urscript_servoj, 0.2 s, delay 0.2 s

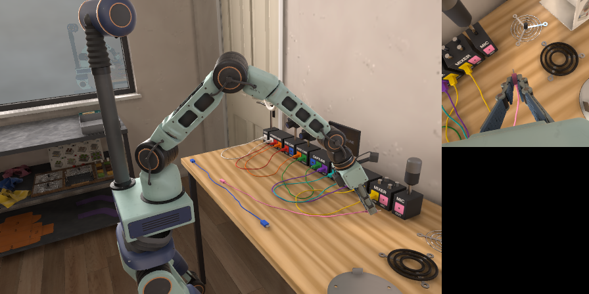R joints 45 41 17 94 -18 18 3, 609 -340 100, 46 -19 -87, -38 -92 0, 12. Torso joints 386. Base. Camera -168 -969 685, 37 85 -36, 91 -42 -6
servoj([0.7849, 0.7092, 0.3050, 1.6361, -0.3066, 0.3189, 0.0555])
rq_move(233)
set_torso([0.386])
set_base([0.000, 0.000, 0.0000])

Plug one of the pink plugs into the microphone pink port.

servoj([0.8979, 0.9275, 0.5396, 1.3736, -0.3402, 0.4601, -0.2773])
rq_move(255)
